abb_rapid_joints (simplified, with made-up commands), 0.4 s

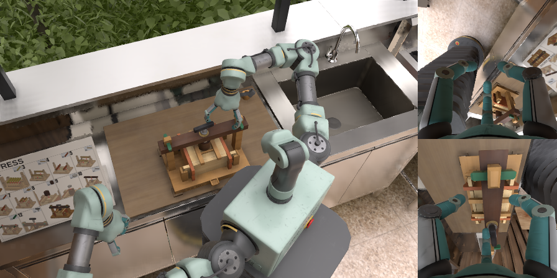R joints 103 57 -85 128 -113 112 97, 388 -235 249, 6 9 -99, -48 88 5, 90, tips 0 -52 147, 45 26 146, -49 25 146. L joints 119 72 -90 127 -115 133 40, 330 340 305, 0 -1 -100, 86 50 0, 44, tips 0 30 147, 26 -15 147, -26 -15 146. Torso joints 402. Base. Camera -120 463 1352, 36 -44 -82, -77 -64 0
T_ROB_R: MoveAbsJ [102.8,57.2,-84.8,127.9,-113.4,112.4,96.8], v10, fine, tool0;
T_ROB_R: g_MoveTo 89.8;
T_ROB_R: Set_thumb [0.0,-52.4,146.9];
T_ROB_R: Set_index [44.7,25.7,146.4];
T_ROB_R: Set_middle [-48.9,24.6,146.0];
T_ROB_L: MoveAbsJ [119.1,71.7,-90.4,127.3,-114.8,133.3,40.0], v10, fine, tool0;
T_ROB_L: g_MoveTo 43.7;
T_ROB_L: Set_thumb [0.0,29.9,146.5];
T_ROB_L: Set_index [26.0,-15.1,146.6];
T_ROB_L: Set_middle [-25.7,-14.7,146.5];
Set_torso [401.7];
Set_base [0.0,0.0,0.0];

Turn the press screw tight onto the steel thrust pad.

T_ROB_R: MoveAbsJ [101.0,49.4,-82.1,131.7,-113.2,112.0,108.5], v150, fine, tool0;
T_ROB_R: g_MoveTo 86.6;
T_ROB_R: Set_thumb [0.0,-52.6,146.9];
T_ROB_R: Set_index [44.6,26.1,146.4];
T_ROB_R: Set_middle [-42.8,24.6,147.0];
T_ROB_L: MoveAbsJ [119.0,71.6,-90.5,127.1,-114.9,133.3,39.9], v10, fine, tool0;
T_ROB_L: g_MoveTo 43.9;
T_ROB_L: Set_thumb [0.0,29.4,146.7];
T_ROB_L: Set_index [25.2,-14.8,146.5];
T_ROB_L: Set_middle [-25.6,-14.5,146.3];
Set_base [0.0,-0.1,0.0];
